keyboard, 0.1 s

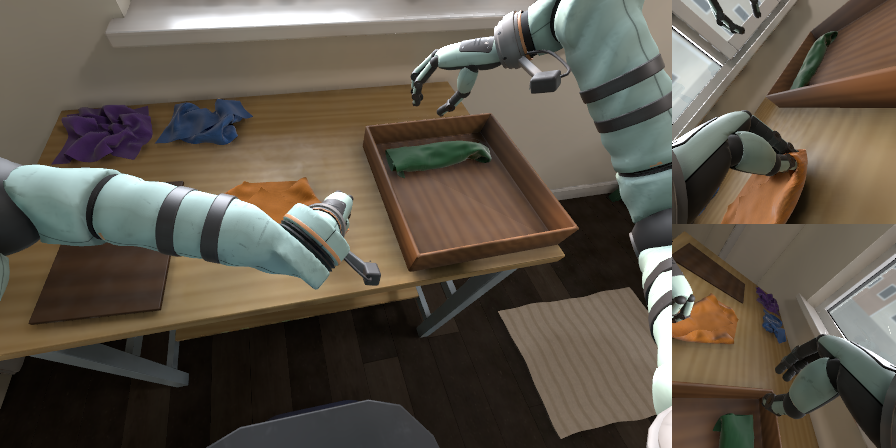R 165 290 422, -16 98 7, -89 -18 41, 28, tips 13 19 104, 18 60 106, 3 60 105. L 25 433 274, 5 98 19, -24 19 -95, 0, tips 13 -35 105, 20 -42 105, 4 -38 105. Base. Camera 492, 4 84 54, 100 -5 0

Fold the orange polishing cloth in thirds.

L> d5 f4 s4 j1
